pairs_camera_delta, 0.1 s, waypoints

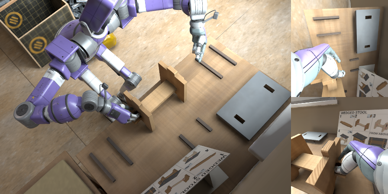R -51 67 1321, 52 -1 85, 67 62 -40, 14, tips 15 26 124, 15 68 125, 6 43 74, -10 40 66. L 233 -170 1277, -16 99 -4, -36 -9 -93, 20, tips 15 -23 124, 15 -71 125, 6 -44 74, -10 -40 66. Base. Camera 1332, -12 -45 -89

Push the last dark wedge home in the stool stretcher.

R: position x=+2 y=+6 z=+12 rotation rx=+0.1 ry=+0.1 rz=+0.1 grip=-1 thumb thumb_x=+0 thumb_y=+0 thumb_z=+0 index index_x=-1 index_y=-1 index_z=+0 middle middle_x=+0 middle_y=+1 middle_z=-1 ring ring_x=+0 ring_y=+0 ring_z=+0 | L: position x=+0 y=+0 z=+0 rotation rx=+0.0 ry=+0.3 rz=+0.1 grip=+1 thumb thumb_x=+0 thumb_y=+0 thumb_z=+0 index index_x=+0 index_y=+0 index_z=+0 middle middle_x=+0 middle_y=+0 middle_z=+1 ring ring_x=+0 ring_y=+0 ring_z=+0 | base forward=+0 left=+0 turn_left=+0.0
